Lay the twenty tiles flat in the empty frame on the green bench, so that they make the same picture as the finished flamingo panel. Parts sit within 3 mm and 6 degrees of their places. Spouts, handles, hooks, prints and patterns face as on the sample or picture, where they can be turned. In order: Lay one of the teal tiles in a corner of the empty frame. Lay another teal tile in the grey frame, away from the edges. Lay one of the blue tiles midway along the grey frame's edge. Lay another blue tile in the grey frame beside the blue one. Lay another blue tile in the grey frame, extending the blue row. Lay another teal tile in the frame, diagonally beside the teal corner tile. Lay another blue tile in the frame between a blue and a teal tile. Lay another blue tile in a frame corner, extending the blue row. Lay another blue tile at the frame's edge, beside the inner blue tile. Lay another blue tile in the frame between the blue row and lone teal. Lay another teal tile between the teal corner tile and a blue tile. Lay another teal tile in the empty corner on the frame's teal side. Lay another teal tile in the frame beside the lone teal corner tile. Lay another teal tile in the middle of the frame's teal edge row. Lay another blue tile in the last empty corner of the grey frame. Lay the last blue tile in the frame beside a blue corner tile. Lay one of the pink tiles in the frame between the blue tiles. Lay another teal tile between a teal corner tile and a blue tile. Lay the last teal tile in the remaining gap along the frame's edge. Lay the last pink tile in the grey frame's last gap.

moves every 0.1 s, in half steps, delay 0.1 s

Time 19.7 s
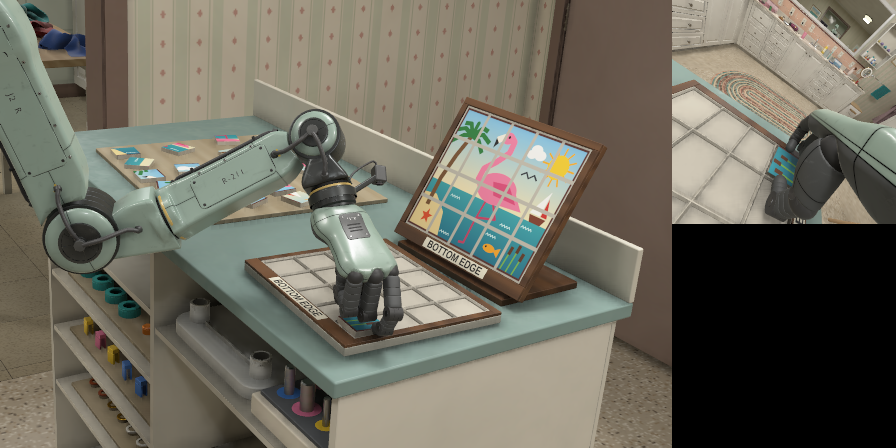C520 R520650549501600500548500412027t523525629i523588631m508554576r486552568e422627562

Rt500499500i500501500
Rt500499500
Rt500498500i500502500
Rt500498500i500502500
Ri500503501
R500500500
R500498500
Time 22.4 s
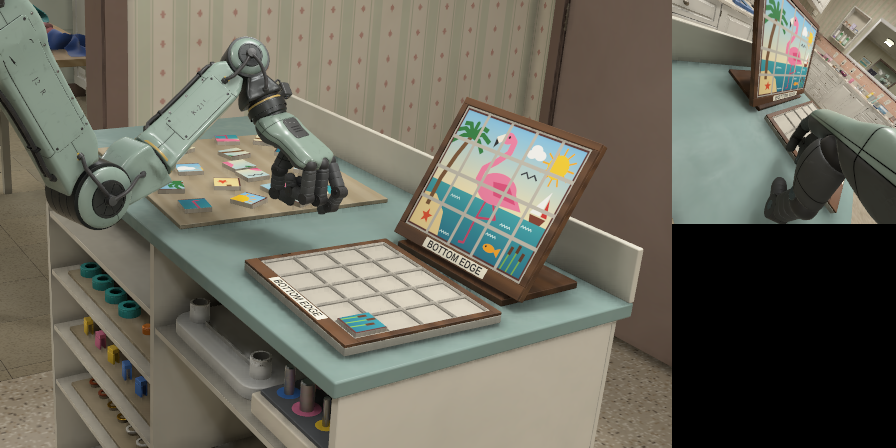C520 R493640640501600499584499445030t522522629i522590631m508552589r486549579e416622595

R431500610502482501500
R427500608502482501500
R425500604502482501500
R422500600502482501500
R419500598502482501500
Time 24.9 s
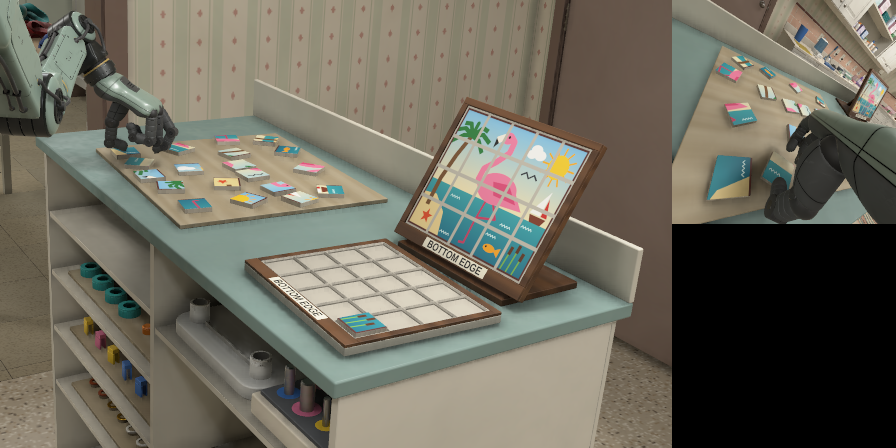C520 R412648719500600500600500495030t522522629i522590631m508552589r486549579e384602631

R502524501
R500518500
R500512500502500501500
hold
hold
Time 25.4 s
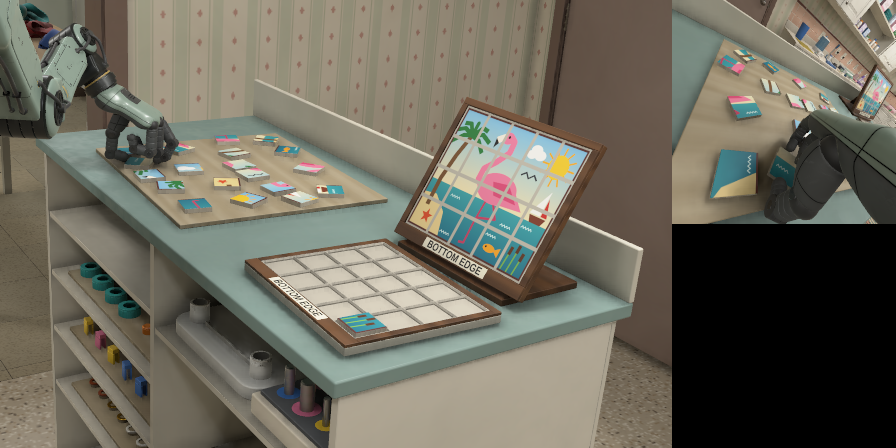C520 R412652719500600500600500495030t522522629i522590631m508552589r486549579e384603630

R498500499
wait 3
Rt500503500i500497500
Rt500505500i500495500
hold
Rt499501500i500498499
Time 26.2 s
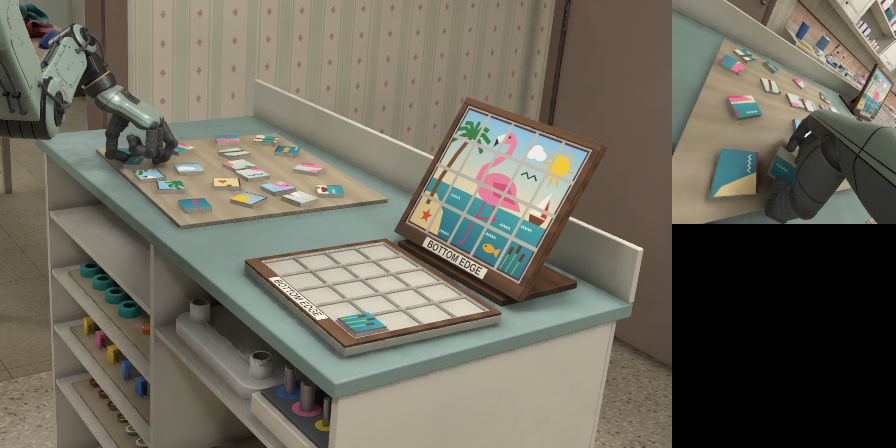C520 R412652719500600500600500496027t522524630i522588631m508552589r486549579e384603630

Rt500502499i501497498m500500498r500500498
Rt500504498i501495498m500500497r500500497
R500496500m500500496r500500496
R500490500m500500497
R504480498m500500498
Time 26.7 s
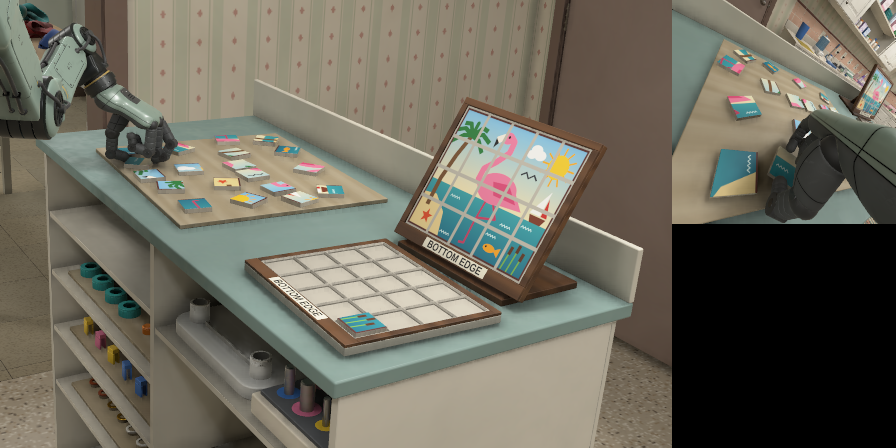C520 R412651719500600500600500496026t522525629i522588630m508552585r486549575e384603630

R506470494t501505499i501494499m500500498r500501498
R515464479500498500500
R532464456500494500500t500506498i501493498m500500497r500501498
R548470436500492500500
R561478420498490499500t500508498i501491498m500501497r500500498
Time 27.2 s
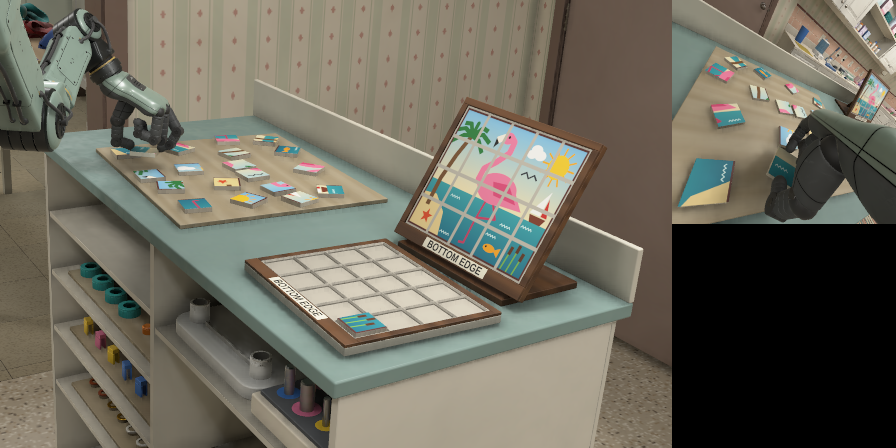C520 R419642710500600501600500499026t523525629i522587631m508552582r486550573e388609623

R569486411497488501500
R573494404500488500500t500509498i501490497m500501498r500500498
R579498398498488499500
R581500395498488499500t500511497i501489496m500500498r500501498
R580500396498486499500
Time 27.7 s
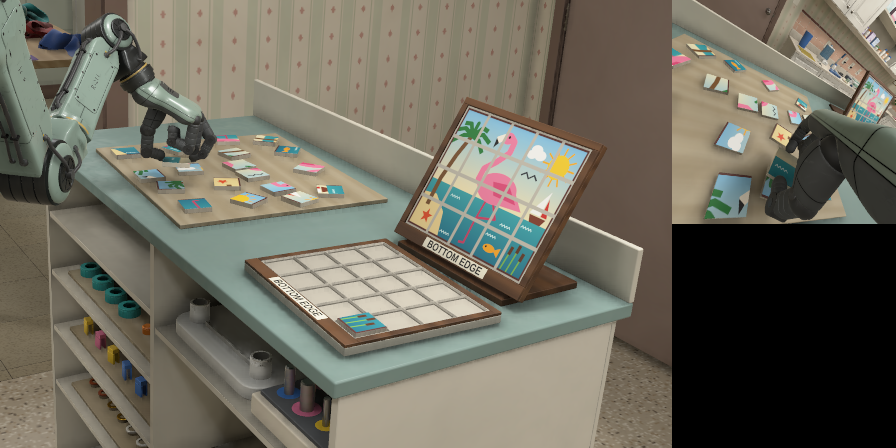C520 R437640687500600501599500510027t522525630i522587631m508554579r486550571e394621606

R579502394498486499500
R578502395498488499500t501512496i502488495m500500498r500501498
R578500395498488499500
R579500398500488500500
R579500398500488500500
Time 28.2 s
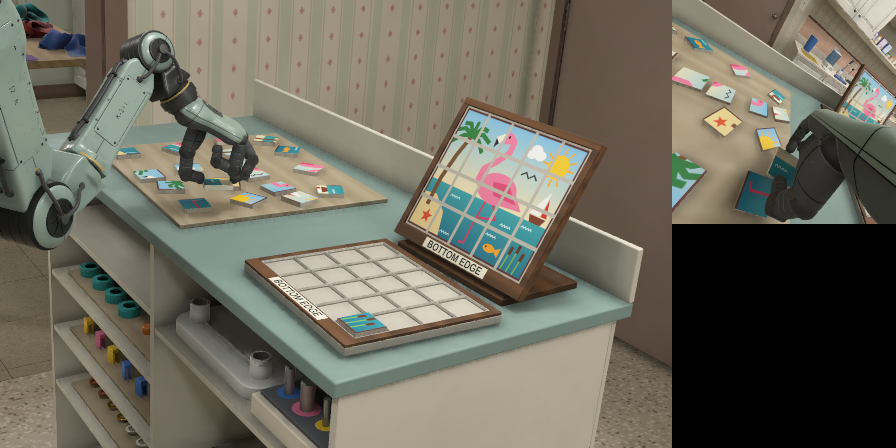C520 R461640655499600501597501524027t523525630i522587631m508554576r486552568e399630580

R575500400498488499500
R572500405499488497500
R570500409499488497500
R568500408498490499500
R568500408498490499500
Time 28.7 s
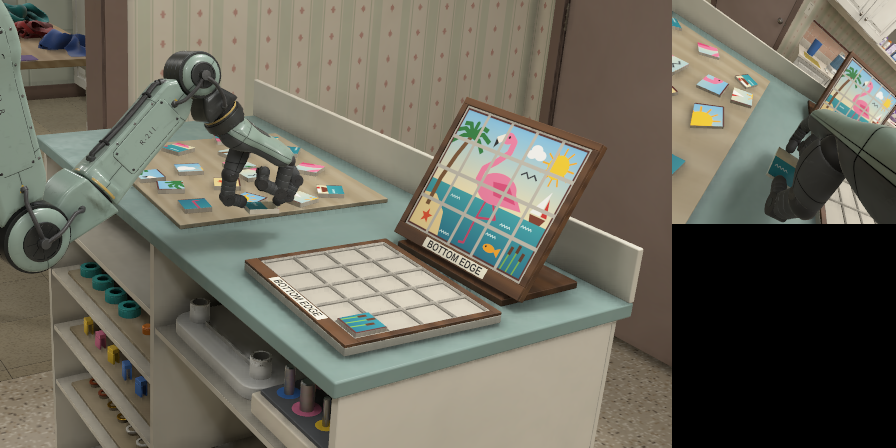C520 R482641629499600500593501536027t523525630i522587631m508554576r486552568e401632569

R570500409498490499500
R571504407500488500500
R571508407501488498500
R570512409499490497500
R563512416498490499500
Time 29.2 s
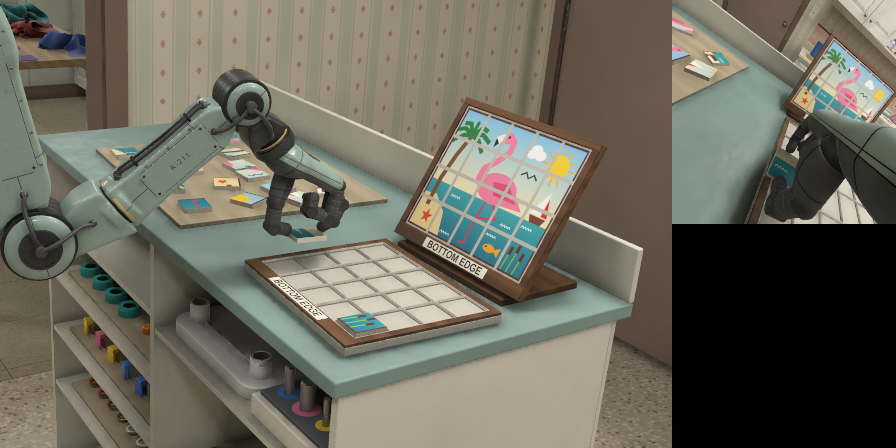C520 R501642604499600501589500546027t523525630i522587631m508554576r486552568e408631564

R550514434498492499500
R533514457498496499500
R518510478498498499500
R506506490
hold
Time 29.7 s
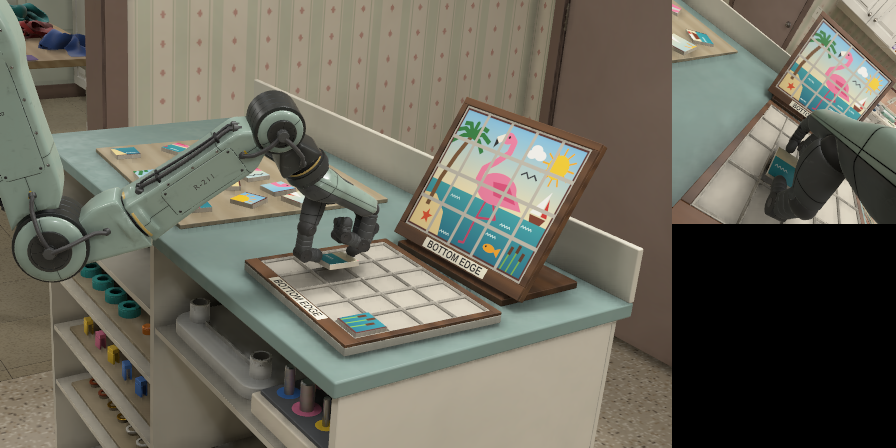C520 R510645593500600500587500550027t523525630i522587631m508554576r486552568e412630561

R500500500
hold
hold
R500508500
R498516499
R497518501501500498500
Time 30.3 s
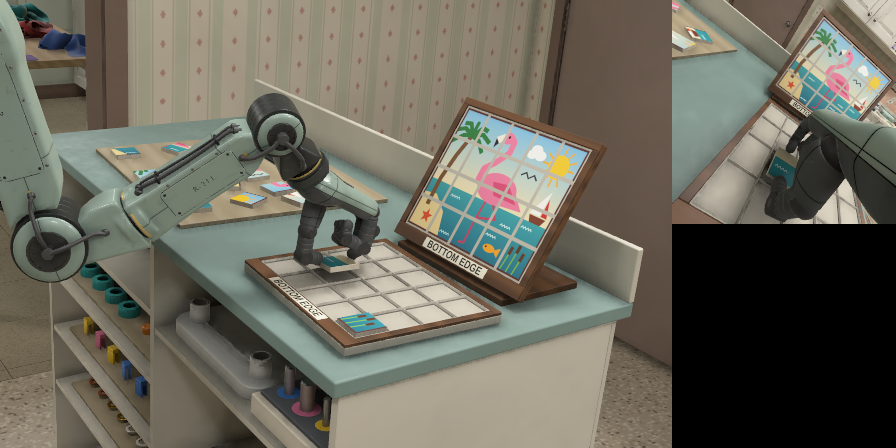C520 R510647593500600500587500550027t523525630i522587631m508554576r486552568e411630561

R499514502
R500510500
R500508500
hold
Rt499512496i502488496
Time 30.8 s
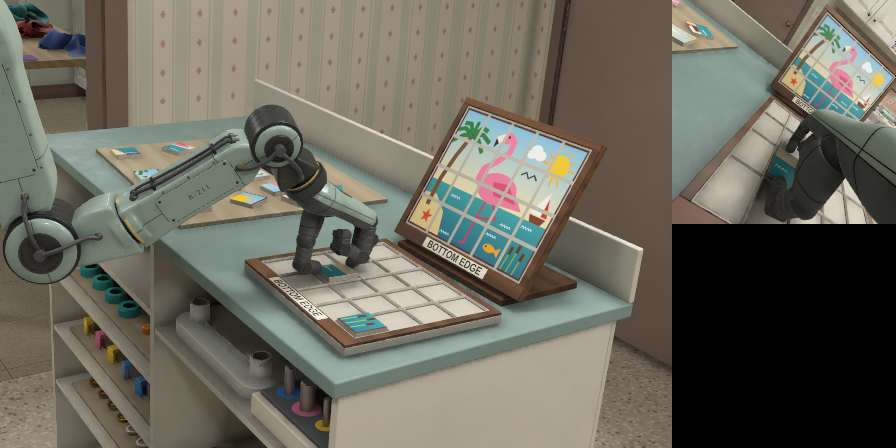C520 R510650593500600500587499550027t523525630i522587631m508554576r486552568e410631561

hold
hold
Rt500506498i501494498
Rt501500500i500499500
Rt501499500i500501500
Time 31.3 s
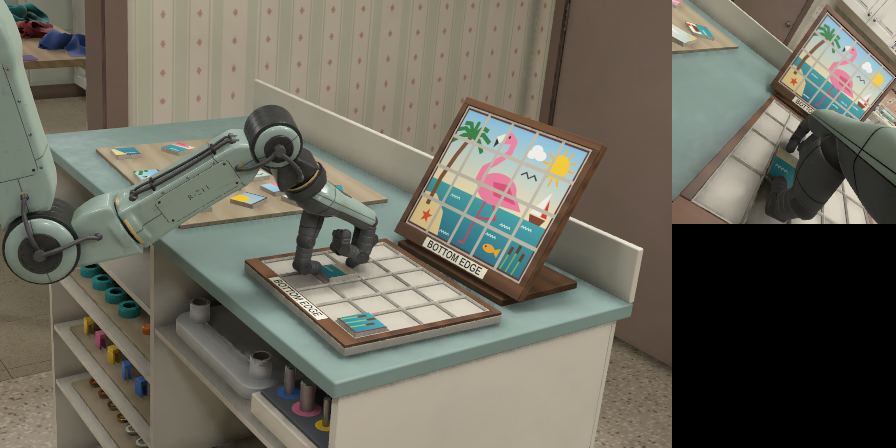C520 R509650593500600500587499550027t522525630i522587631m508554576r486552568e409631561

Rt500499500
Rt500498500i500502500
hold
Rt500498500i500502500m500500501r500500501
Rt499500500m500499506r500498505
R500496500t499500499m500500507r500497508
R500492500m500500507r500497508
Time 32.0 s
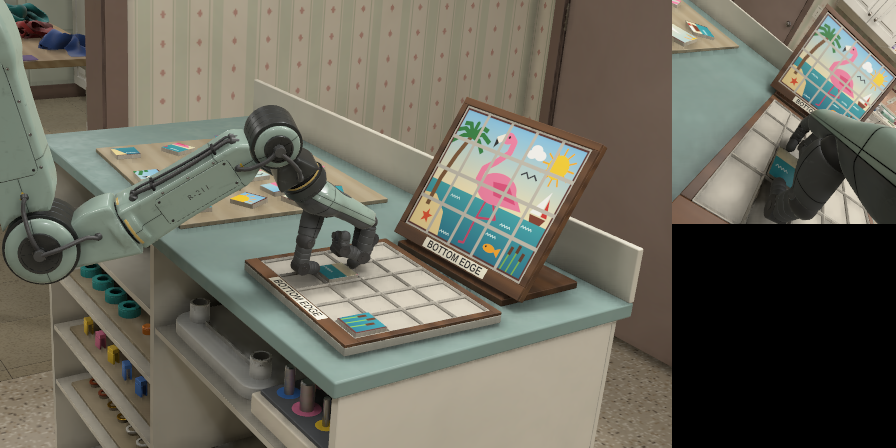C520 R509650593500600500587500550030t522522629i522590631m508553581r486550573e410631561

R501484503i500500499m500500507r500499506
R499476506m500499506r500500504
R495470523
R489470545500498500500
R482474571500496500500
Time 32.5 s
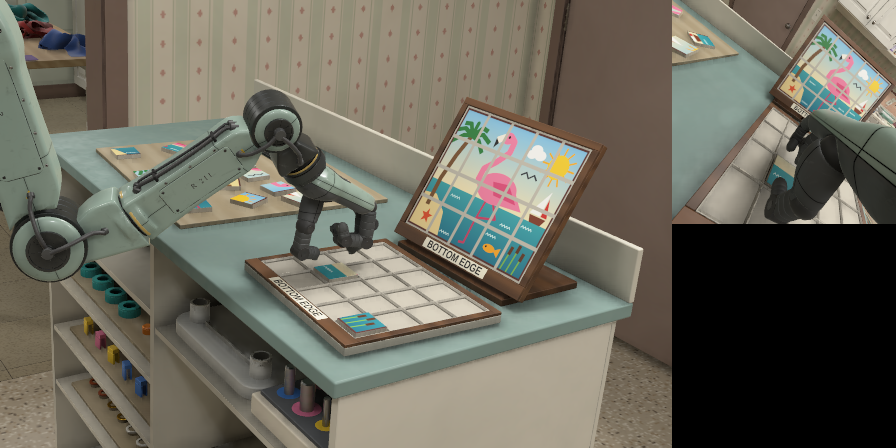C520 R508643598501600500586499550030t522522629i522590630m508552589r486549579e412630563

R475482595499496502500
R471488609500496500500
R469494612500496500500
R469498612502496501500
R471500613502494501500
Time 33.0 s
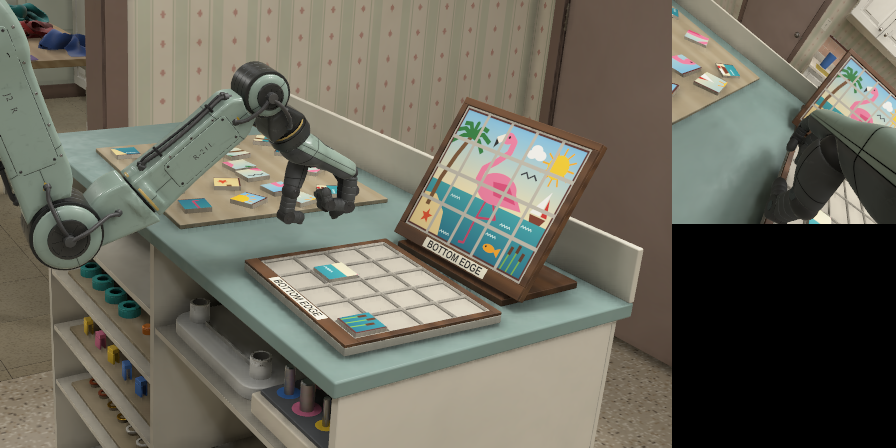C520 R500640627500600500584500553030t522522629i522590630m508552589r486549579e413629572

R471500613
R469500612501496498500
R469500612503494499500
R469500612502494501500
R471500613502496501500
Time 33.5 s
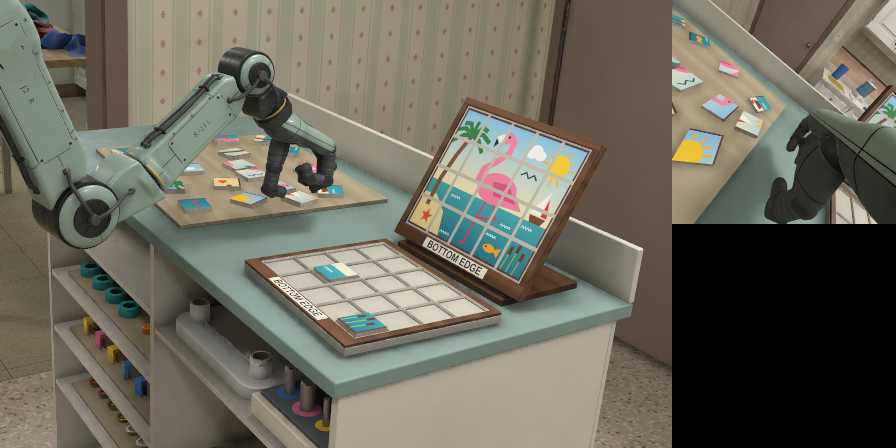C520 R491641658500600499582500558030t522522629i522590630m508552589r486549579e416625585

R471504613503496499500
R471508609501496498500
R474512601500496500500
R477514587503496499500
R484514565503496499500
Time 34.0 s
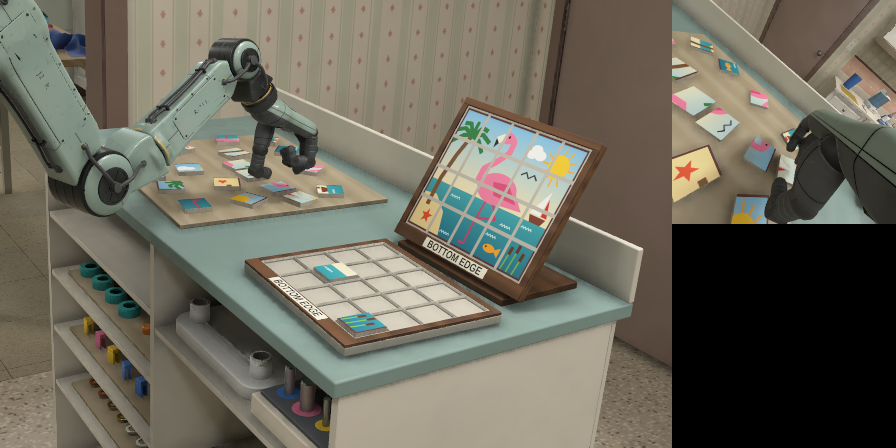C520 R484643687500600499580500560030t522522629i522590630m508552589r486549579e417619600

R488514542
R495510520
R499506506
hold
hold
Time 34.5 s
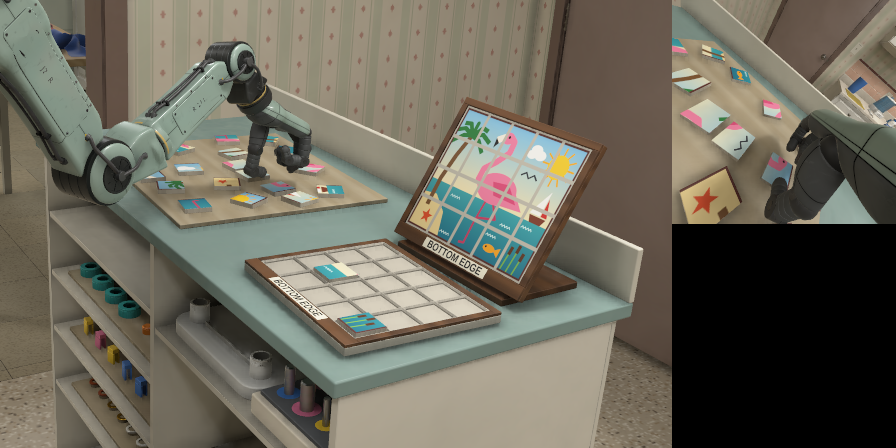C520 R482645693500600500579500561030t522522629i522590630m508552589r486549579e417618603

R501510498
R501522498
R501526498
R500522500
R500516500
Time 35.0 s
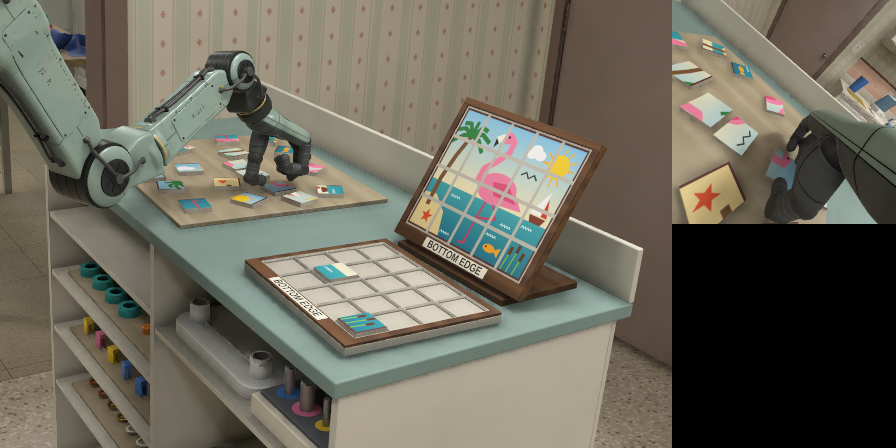C520 R482650693500600500579500561030t522522629i522590630m508552589r486549579e416619602

R500512500
hold
R500502500
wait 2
Rt500504500i500496500
Rt500505500i500495500
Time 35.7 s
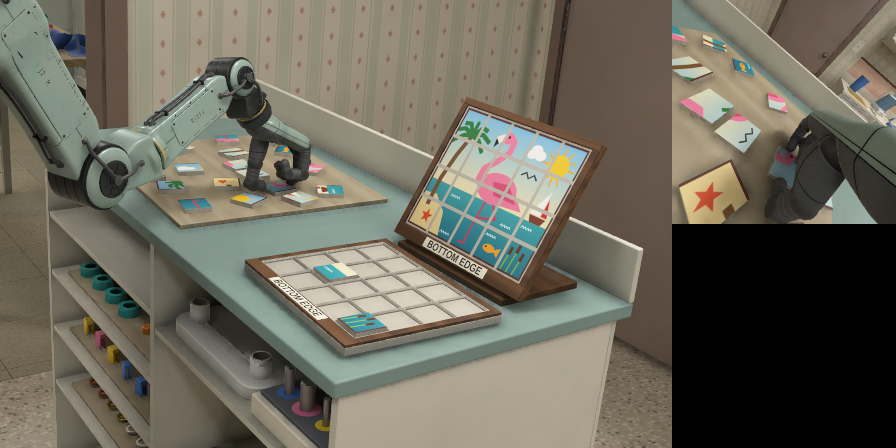C520 R482652693500600500579500561030t522522629i522590630m508552589r486549579e416619601

hold
Rt500501500i500498500
Rt500502499i500497499m500500498r500500498
Rt501504499i501495499m500500497r500500497
R501498498m500500497r500500497
R501490498t500504499m500500497r500500497
R502480497500498500500
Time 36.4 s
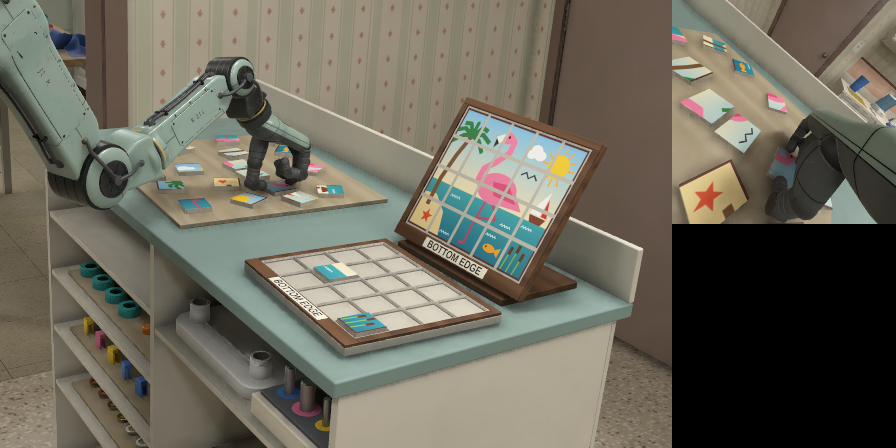C520 R482651693500600500579500561026t522525629i522587631m508552586r486549576e416619601

R504470493500496500500t500505498i501495498m500500498r500501498
R512464477500492500500t500506498i501494498m500500498r500501498
R525462455500482500500
R541468429499470502500t500507498i501492497m500501497r500500498
R555476407499462502500
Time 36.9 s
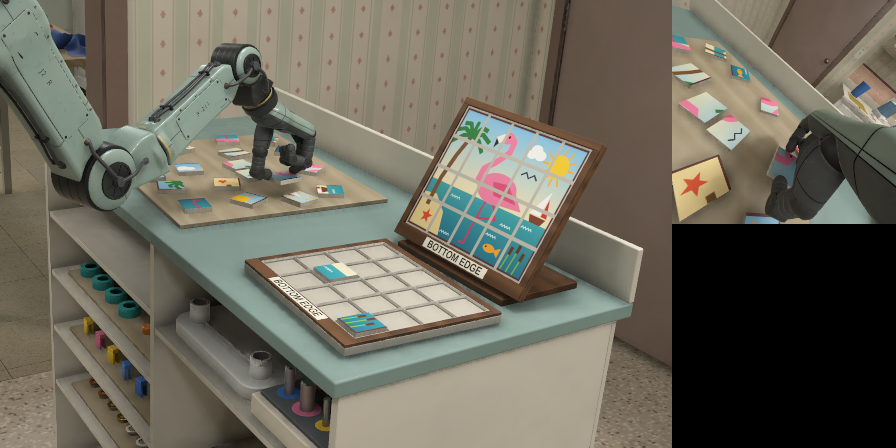C520 R486643686501600500572499569026t522525629i523588631m508552583r486550573e420619597

R564486391502456501500t500508498i501491497m500501497r500501498
R567494386502454501500
R567500386499454502500t500510497i501490496m500500498r500501498
R567502386499454502500
R567500386500452500500t501511497i502489496m500500498r500501498
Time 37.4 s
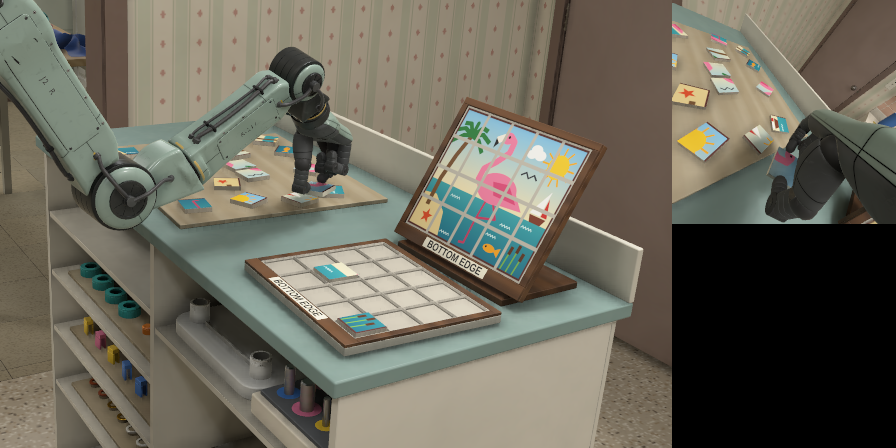C520 R504641656500600501537499593027t522525629i522587631m508553579r486551570e432619583

R565500385498452499500
R565498385497454501500
R567498386499454502500
R564500391499454502500i501488496m500501499r500500499
R561504397498458499500
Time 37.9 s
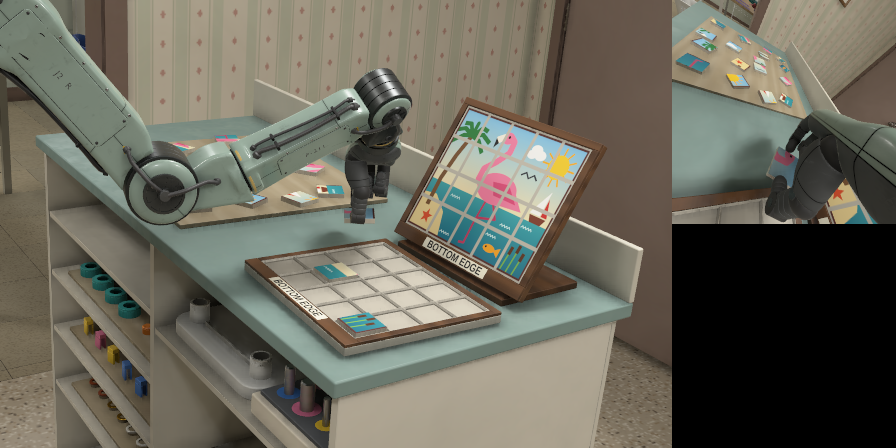C520 R522641625500600501493499600027t522525629i523587631m508554577r486552569e453608573

R557506403498462499500
R548508417497466501500
R542508427498470499500
R537510436498474499500
R532512444498476499500
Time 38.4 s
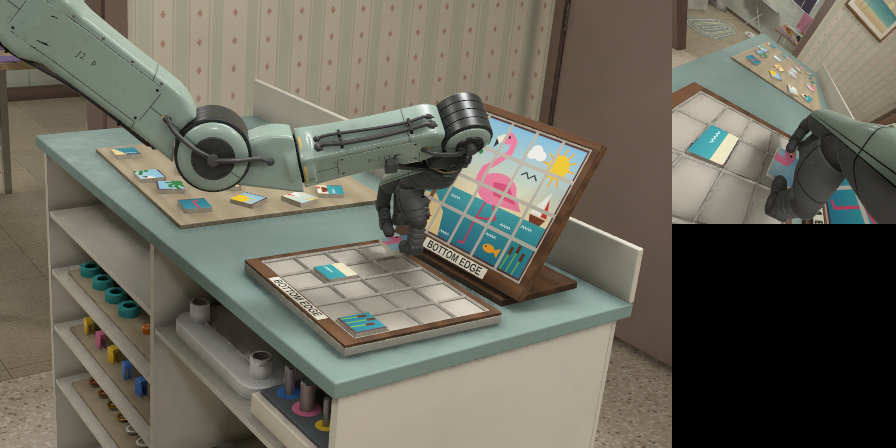C520 R536643601499600501461499592027t523525629i522587631m508554576r486552568e469591565

R525512459498482499500
R515510476498490499500
R506506490498496499500
R502502497
hold
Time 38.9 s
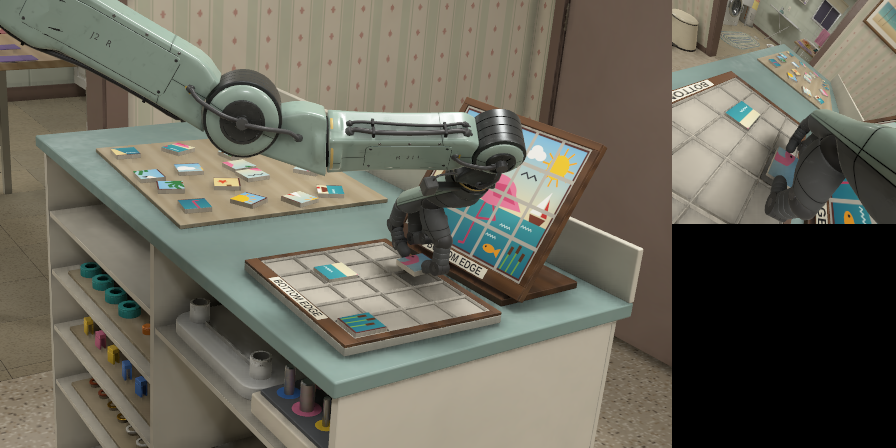C520 R541646593499600500450499587027t523525629i522587631m508554576r486552568e475582563

hold
hold
R499508502
R498516503
R498518503
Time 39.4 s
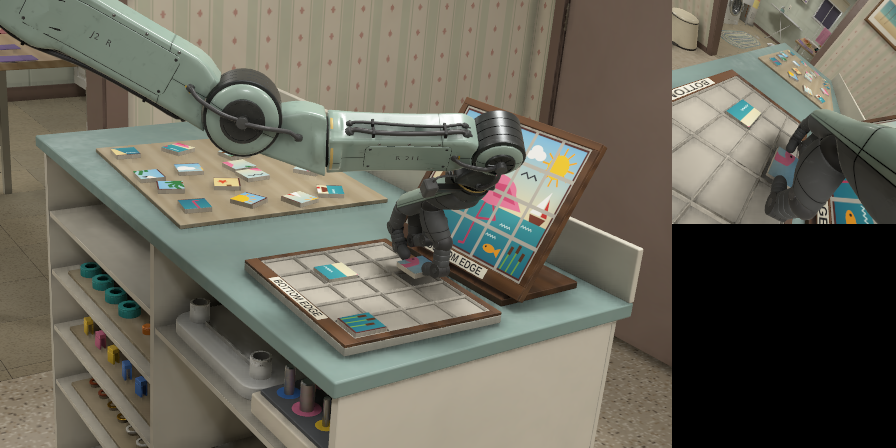C520 R541647593500600500450500587027t523525629i522587631m508554576r486552568e475582563

R499516502
R500512500
R500508500
Rt499512496m500500499
R500502500
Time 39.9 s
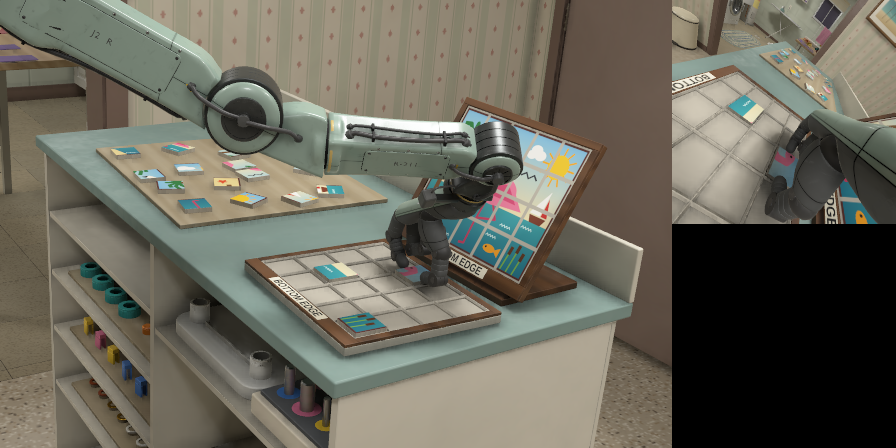C520 R540650593499600500450500587027t522524630i522587630m508554576r486552568e476582563

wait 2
Rt500506498i501494498
Rt501500500i500499500
Rt500499500i500501500
hold
Rt500498500i500502500
Ri500502500
R500498500
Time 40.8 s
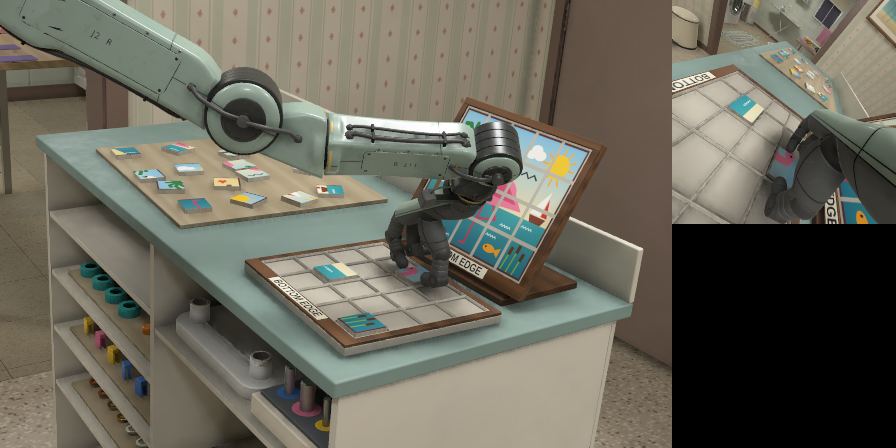C520 R540650593500600500450500587030t522523629i522589630m508554575r486552568e476582563

R500492500m500499503r500499502
R500482500m500499507r500498506
R499474502m500500507r500499506
R492470514m500500507r500499507
R480470530m500500506r500499506
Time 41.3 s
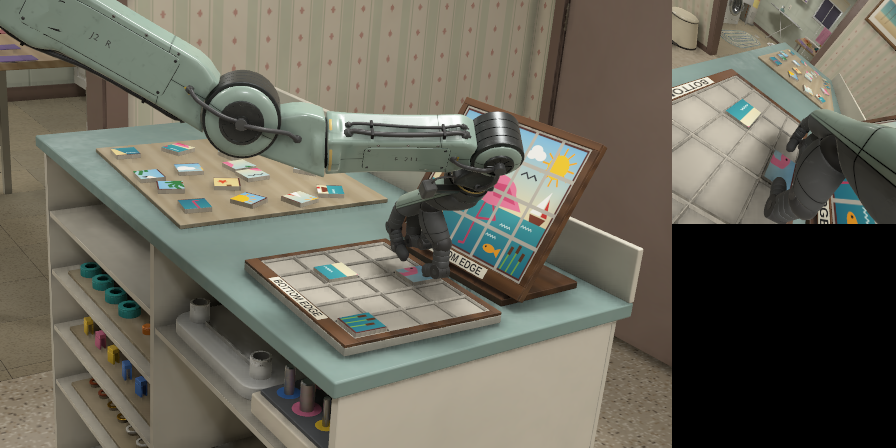C520 R540645595500600500450500587030t522522629i522590630m508554583r486550575e474584564

R466474552500502500500m500499506
R451480576500504500500r500499502
R439490592500504500500
R433498602500504500500r500500501
R431500605
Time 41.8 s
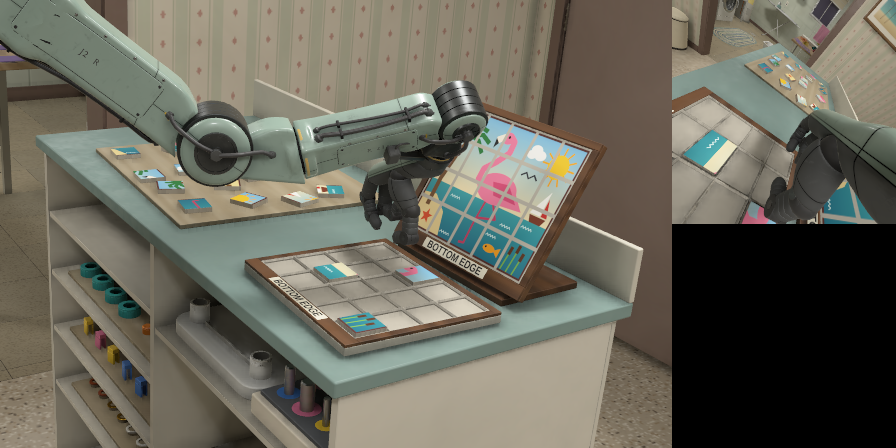C520 R526640615501600500453501588030t522522629i522590630m508553589r486548579e462599573

R430500603501504503500
R429500602
R430502600502504501500
R428500599
R425500597502504501500
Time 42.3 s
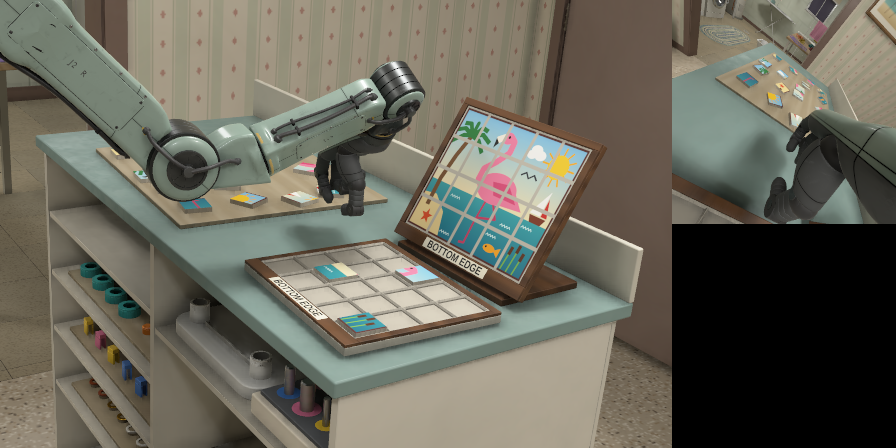C520 R506640643500600499456501590030t522522629i522590630m508553589r486549580e449607585

R425500597
R421502595502504501500
R419500594
R418500593500504500500
R417498590
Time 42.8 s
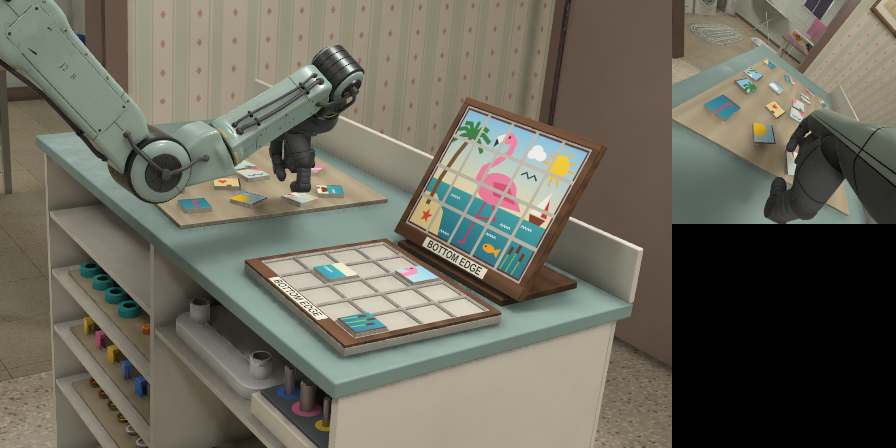C520 R484640669500600499459501591030t522522629i522590630m508553589r486549580e437612595

R415500586503502499500
R412500587503504499500
R410500586502504501500
R410502583502504501500
R411506581
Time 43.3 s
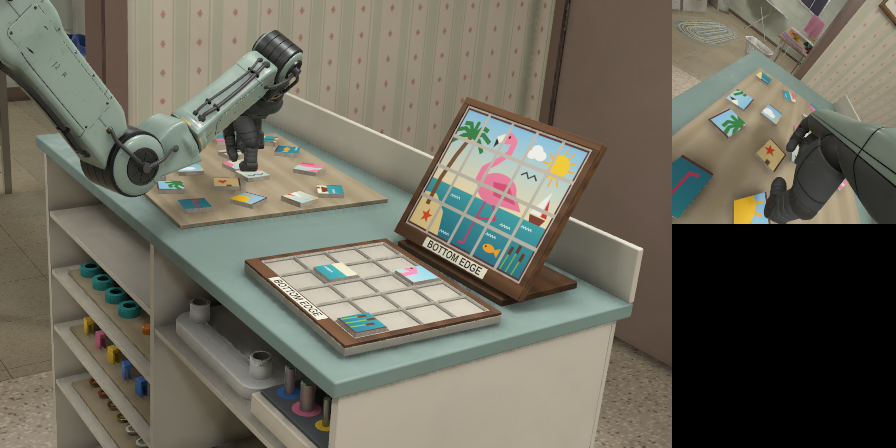C520 R462640691500600499462501592030t522522629i522590630m508553589r486549580e428613603

R412508580502504501500
R416510576
R429514562503502499500
R446516547503502499500
R466514529
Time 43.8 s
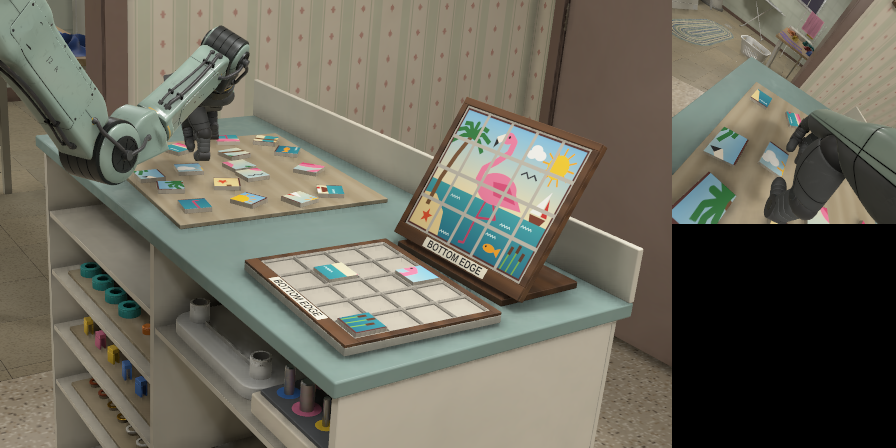C520 R438644711500600499465501593030t522522629i522590630m508553589r486549580e416612612

R484508514
R494506506
hold
hold
hold
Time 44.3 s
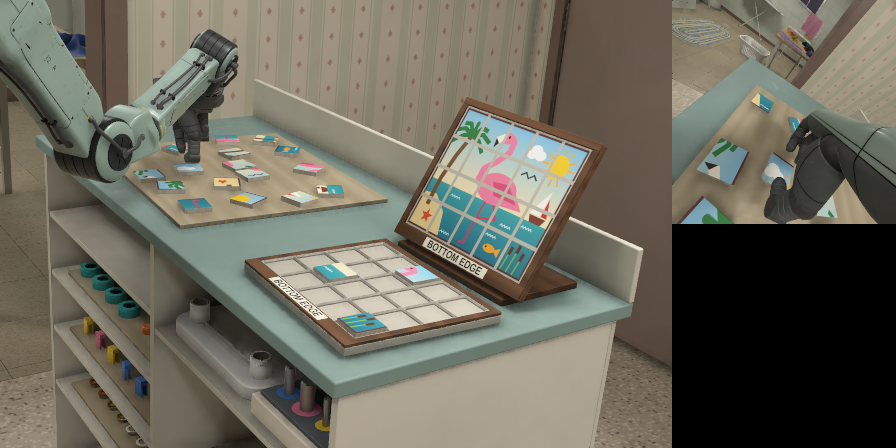C520 R436646713500600500465500594030t522522629i522590630m508553589r486549580e415612613

hold
R501510498500502500500
R501520498
R501524498500502500500
R501522498
R501518498
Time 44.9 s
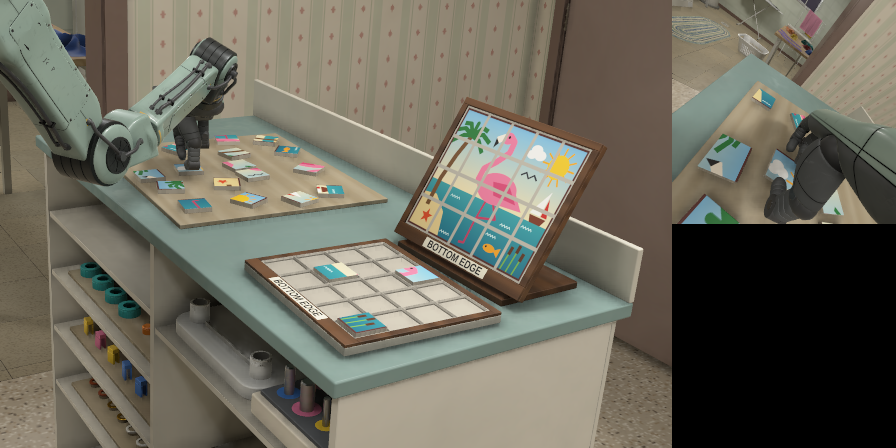C520 R436650713500600500466500594030t522522629i522590630m508553589r486549580e414613612

R500512500
hold
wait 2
Rt500503499i500497500
Rt500505499i500495500
Ri501495500
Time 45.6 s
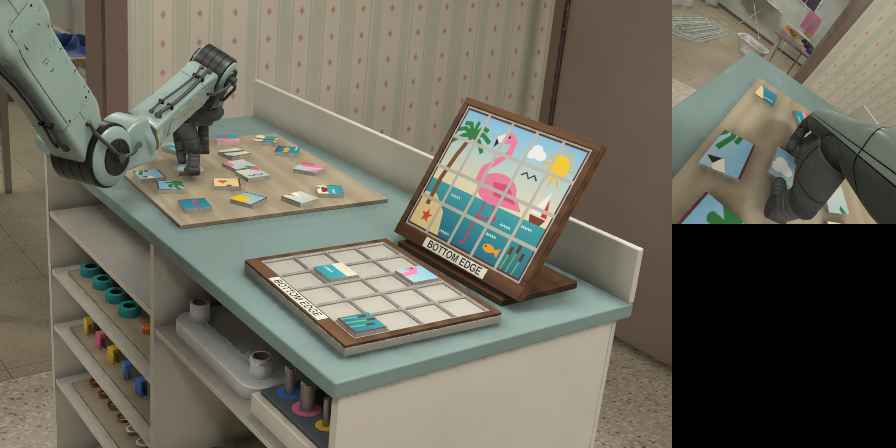C520 R436652713500600500466500594028t522524629i522588630m508553589r486549580e414614611

Rt499502499i500498499
Rt500504499i501497498m500500498r500500498
Rt500505499i500496498m500500496r500500497
R500496500i501495499r500500496
R500490500t501505499i501494499m500500496r500500496
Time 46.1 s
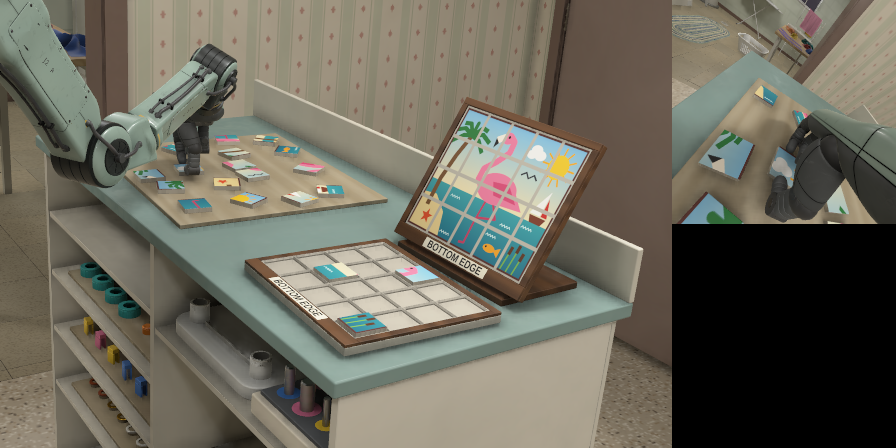C520 R436652713500600500466500594027t522525629i522588630m508553586r486549577e414614611

R502480497
R506470494500502500500t501507498i501493498m500500497r500501497
R517464480500506500500
R534462460500512500500t500508498i501492498m500500497r500501498
R553468436499520502500
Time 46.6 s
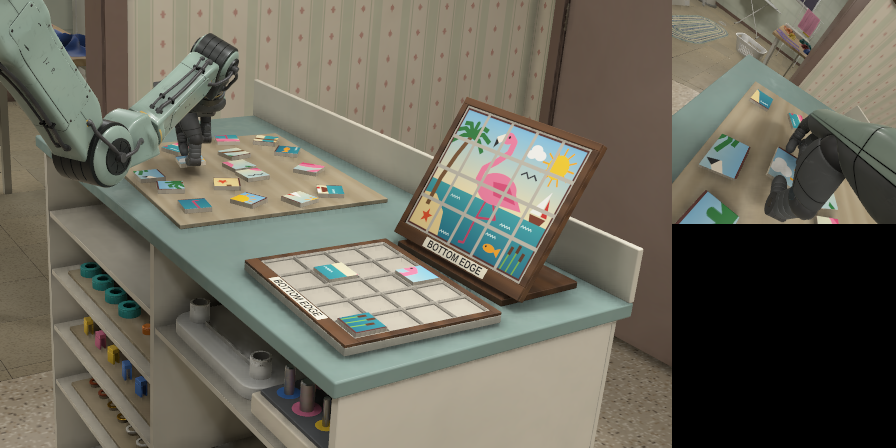C520 R439645710500600500469500595026t523525629i522587631m508553582r486550572e415615609

R569476418499526502500t500510497i501491497m500501497r500501498
R579486405500528500500i501490496r500501498
R582494400498530499500
R583500398497530501500t501512497i502489496m500500498r500501498
R584502401497530501500
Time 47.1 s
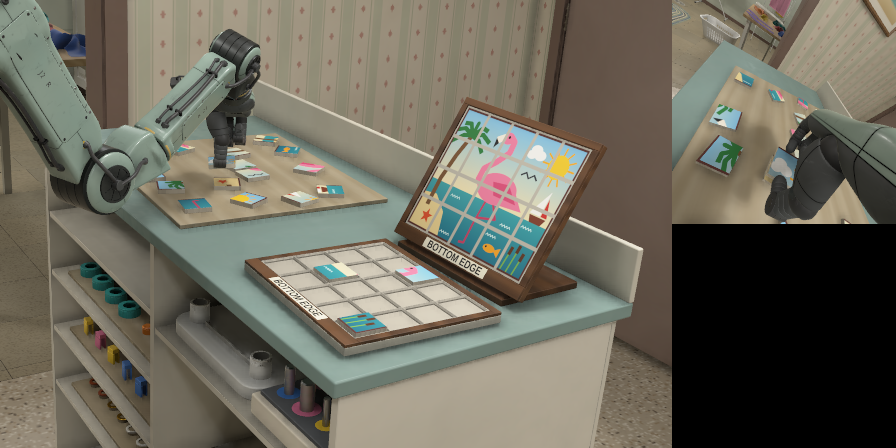C520 R459640686500600501494499600027t523525629i522587631m508554579r486551570e418621594

R585502399498530499500
R585500399498530499500
R585500399497530501500
R585500399497530501500
R584502401498530499500t500512496i501488496m500501499r500500499
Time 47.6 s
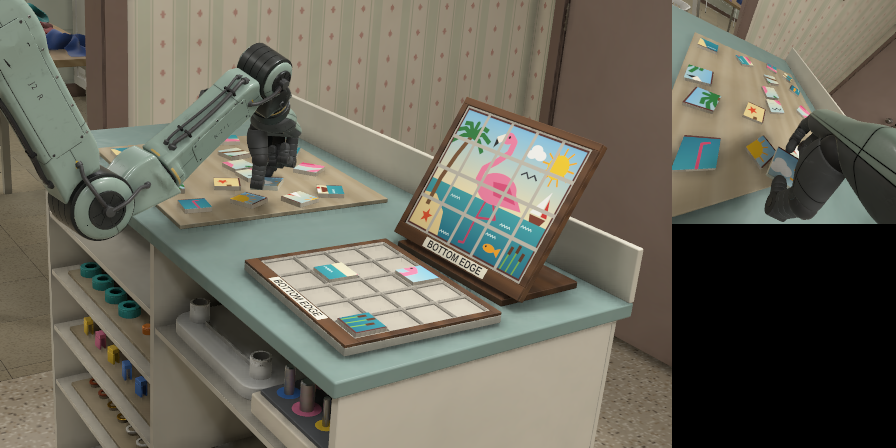C520 R482640659499600500523500597027t523525629i522587631m508554577r486552569e421624582

R584500401498530499500
R584500401498530499500
R585500399498532499500
R585502399498532499500
R585500399498530499500
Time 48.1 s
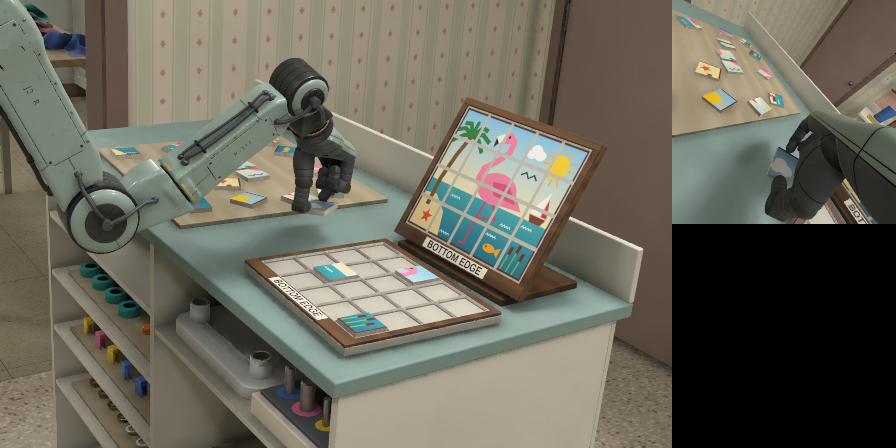C520 R506640632499600501550500586027t523525629i522587631m508555576r486552568e426624573

R585498402498530499500
R585500402498530499500
R585502399498530499500
R585504399498530499500
R582508405499530497500
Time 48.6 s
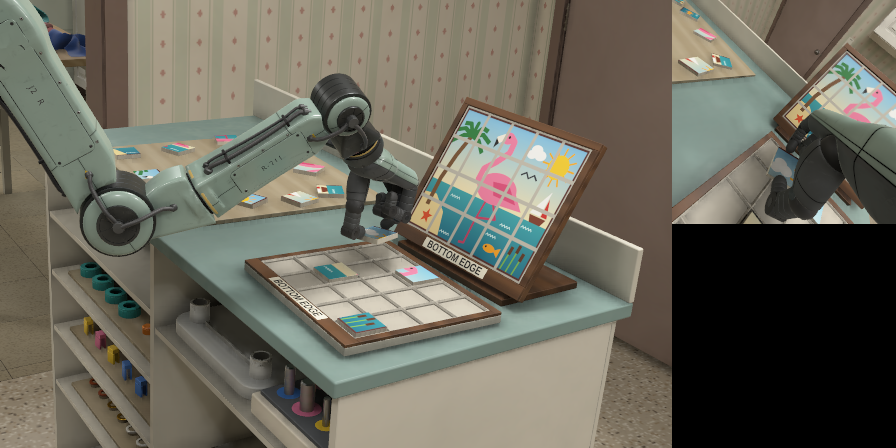C520 R527640607499600500570500571027t523525629i522587631m508555576r486552568e434621567

R576512410499528497500
R564514422498524499500
R550516441498518499500
R534514464499512497500
R518510483499506497500
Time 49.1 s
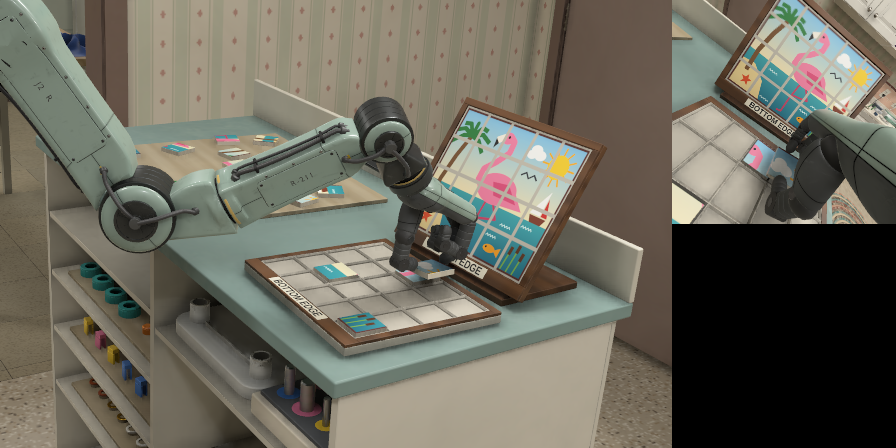C520 R545644585499600501585501553027t523525629i522587631m508555576r486552568e443617560

R507504493498504499500
hold
R500500500498500499500
hold
hold
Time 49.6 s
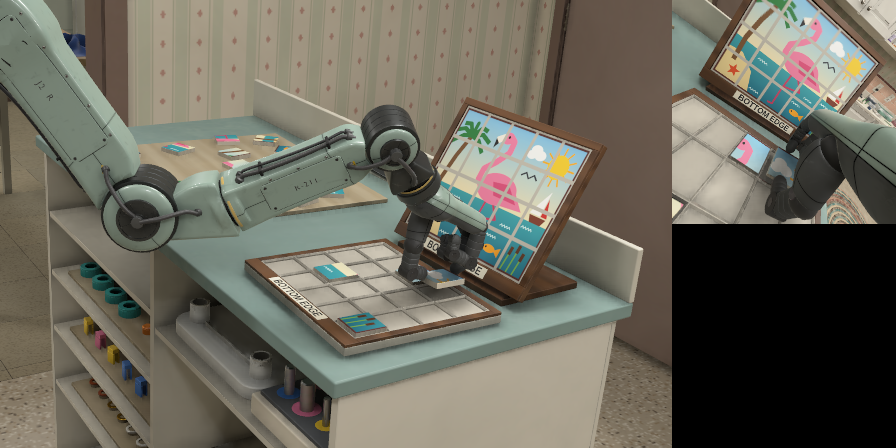C520 R548645582500600500587500550027t523525629i522587631m508555576r486552568e443616559

R499508502
R499516502501498498500
R499518502
R499516502500498500500
R499514502
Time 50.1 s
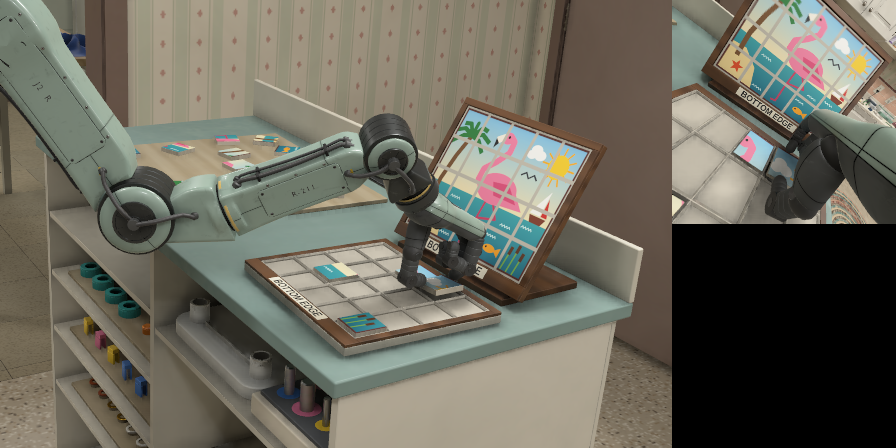C520 R548649582500600500586500551027t523525629i522587631m508555576r486552568e442617559

R500510500
hold
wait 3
Rt500509497i501491497
Rt500503499i500497499
Rt500499500i500501500
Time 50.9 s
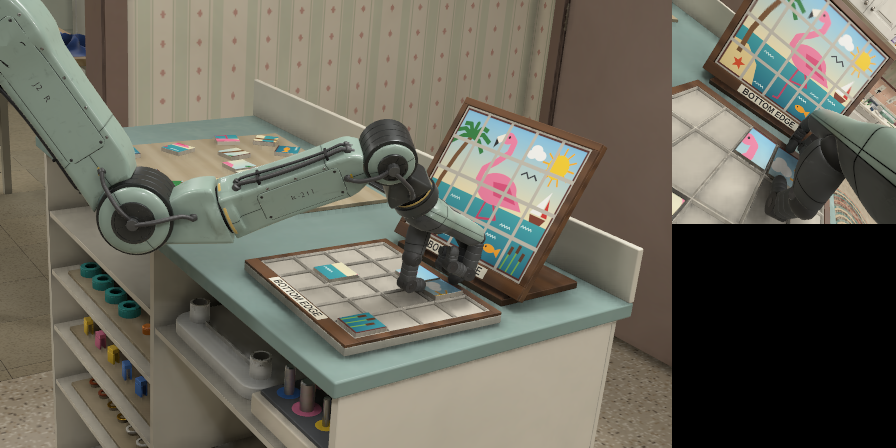C520 R548650582500600500586500551027t523525629i522587631m508555576r486552568e442617559

hold
Rt500498500i500501500
Ri500502500
Rt500498500
R500494500i500502500
R500488500
